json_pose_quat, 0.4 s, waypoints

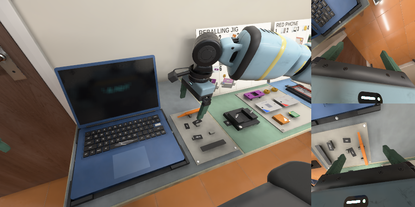R 504 -264 59, 1 -1 -100, 100 4 1, 110. L 396 266 160, 0 0 -100, -70 72 0, 110. Base. Head -19 44. Camera 228 -27 388, 69 -23 -69, -32 -95 0
{"right": {"position": [0.504, -0.264, 0.059], "rotation": [0.006, 0.694, 0.720, 0.001], "gripper": 0.110}, "left": {"position": [0.396, 0.266, 0.160], "rotation": [0.001, 0.377, -0.926, -0.002], "gripper": 0.110}, "base": [0.000, 0.000, 0.000], "head": [-0.330, 0.761]}

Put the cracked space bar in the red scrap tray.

{"right": {"position": [0.503, -0.263, 0.051], "rotation": [0.001, 0.695, 0.719, 0.000], "gripper": 0.066}, "left": {"position": [0.406, 0.265, 0.162], "rotation": [0.012, 0.401, -0.916, 0.011]}}
